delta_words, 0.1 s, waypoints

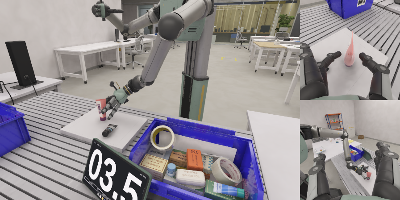R -237 -67 1090, 52 7 -85, -85 3 -52, 126, tips 0 -75 145, 23 74 147, 0 74 147, -23 74 147. L -249 411 807, -81 52 -27, -32 -1 95, 46, tips 0 33 145, 23 -100 132, 0 -30 146, -23 -100 132. Camera 510, 0 41 91, 100 -1 0

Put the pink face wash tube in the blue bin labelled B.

R right 0 L down 1 near 1 tipaway 0 close 27t500485500i500497497m500515500r500496497
